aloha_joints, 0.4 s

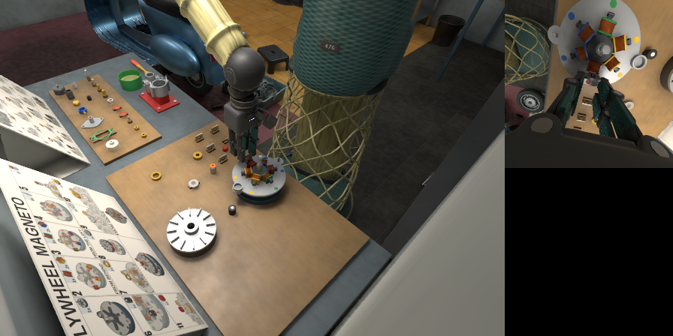R joints 124 29 47 119 -72 -56 3, 618 -71 104, 0 0 -100, 94 -33 0, 25. Torso joints 681. Base. Camera 1115 207 655, -60 -30 -74, -48 88 3
[2.171, 0.502, 0.825, 2.084, -1.262, -0.983, 0.055, 0.22, 0.681, 0.000, 0.000, 0.000]

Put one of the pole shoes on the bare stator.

[2.164, 0.497, 0.817, 2.088, -1.274, -0.970, 0.066, 0.00, 0.681, 0.000, 0.000, 0.000]
